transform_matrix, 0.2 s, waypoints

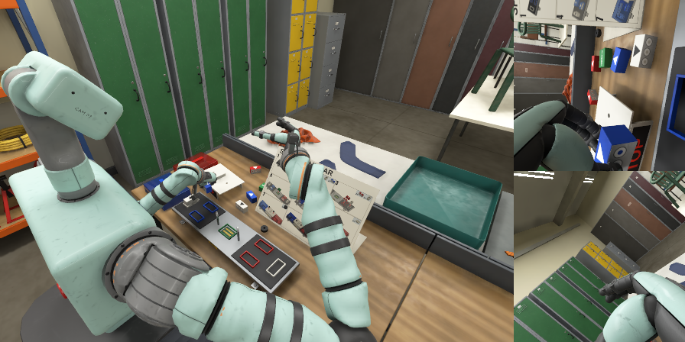R 411 -112 517, -5 99 12, 100 6 -4, 81, tips 13 -10 103, 18 89 104, 3 90 105. L 446 260 118, 13 56 -82, -98 22 0, 21, tips 13 -19 104, 18 -53 105, 3 -53 105. Base. Camera -43 -507 806, 59 57 -57, 69 -73 -1
right matrix: 0.050 0.997 -0.054 0.411 -0.122 0.060 0.991 -0.112 0.991 -0.043 0.125 0.517; gripper: 0.081; thumb: 0.013 -0.010 0.103; index: 0.018 0.089 0.104; middle: 0.003 0.090 0.105
left matrix: -0.181 -0.975 0.127 0.446 -0.798 0.221 0.561 0.260 -0.575 0.000 -0.818 0.118; gripper: 0.021; thumb: 0.013 -0.019 0.104; index: 0.018 -0.053 0.105; middle: 0.003 -0.053 0.105
base: 0.000 0.000 0.000

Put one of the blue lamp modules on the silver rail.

right matrix: 0.050 0.997 -0.055 0.412 -0.121 0.061 0.991 -0.110 0.991 -0.043 0.124 0.517
left matrix: -0.181 -0.975 0.127 0.447 -0.799 0.221 0.559 0.261 -0.573 0.000 -0.820 0.117; gripper: 0.007; thumb: 0.014 -0.032 0.101; index: 0.017 -0.045 0.103; middle: 0.004 -0.048 0.103
